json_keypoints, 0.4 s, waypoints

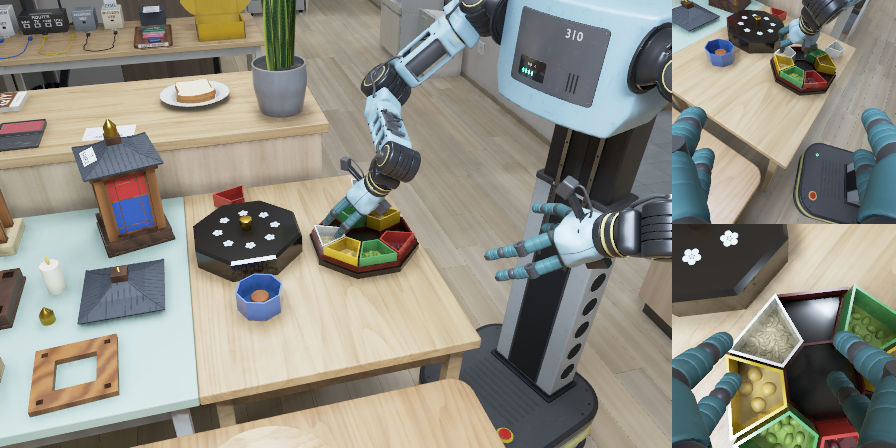R 453 -201 898, 20 -53 -83, -94 -35 0, 74, tips 19 -46 131, 19 45 131, -19 44 132, -19 -44 132. L 422 237 1096, 11 -83 -54, -96 -22 15, 112, tips 19 66 131, 19 -66 131, -19 -66 131, -19 66 131. Base. Camera 1037 668 1611, -44 -69 -57, -84 54 0
{"right": {"points": [429.8, -138.3, 997.6, 497.6, -184.9, 898.3, 409.3, -217.9, 898.2], "thumb": [18.6, -45.6, 131.3], "index": [18.6, 44.9, 131.2], "middle": [-18.6, 44.0, 131.8], "ring": [-18.6, -43.7, 131.8]}, "left": {"points": [409.3, 336.8, 1160.8, 358.6, 222.1, 1106.0, 485.4, 251.4, 1085.6], "thumb": [18.6, 66.1, 131.0], "index": [18.6, -66.2, 131.0], "middle": [-18.6, -66.2, 131.0], "ring": [-18.6, 66.2, 131.0]}, "base": [0.0, 0.0, 0.000]}

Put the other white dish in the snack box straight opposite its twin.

{"right": {"points": [360.8, -242.4, 1002.0, 399.0, -313.4, 901.3, 305.2, -301.6, 901.8], "thumb": [18.6, -46.3, 131.3], "index": [18.6, 45.4, 130.5], "middle": [-18.6, 45.5, 131.6], "ring": [-18.6, -45.2, 131.6]}, "left": {"points": [409.0, 336.0, 1161.3, 358.3, 221.4, 1106.2, 485.1, 250.7, 1086.0]}}
